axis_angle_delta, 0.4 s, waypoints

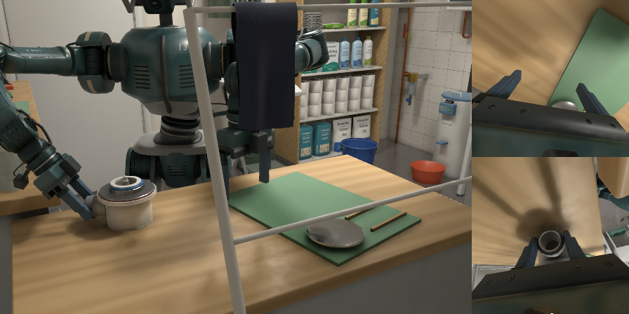R 516 -126 35, -2 59 -81, -100 -4 0, 50. L 575 206 105, 0 -1 -100, -72 69 -1, 110. Base. Camera 1381 179 444, -94 1 -33, 2 100 -2

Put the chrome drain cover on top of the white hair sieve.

right position: 0.0 0.0 0.0; rotation: -0.85 0.30 0.43 0.1; gripper: 4.0
left position: 3.5 14.6 -3.6; rotation: 0.02 -0.01 1.00 12.8
base: 0.0 0.0 0.0
